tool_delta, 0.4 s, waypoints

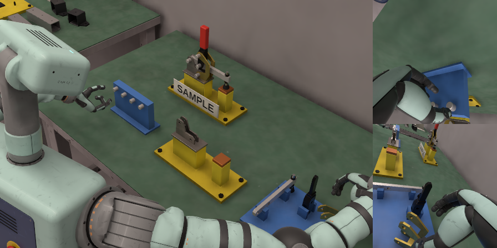R 381 906 778, -34 94 -3, -8 0 100, 53, tips 13 7 105, 18 72 105, 4 72 105. L -246 940 1242, 67 7 74, -42 -79 45, 20, tips 13 -17 105, 12 -62 105, 5 -36 63. Base. Camera 1034, 1 65 76, 100 -1 0

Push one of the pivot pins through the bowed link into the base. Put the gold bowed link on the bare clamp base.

R499502533501500498486t500507500i500492500m500492500 L497501534500500500489t499492500i500508500m500500500 B500500500
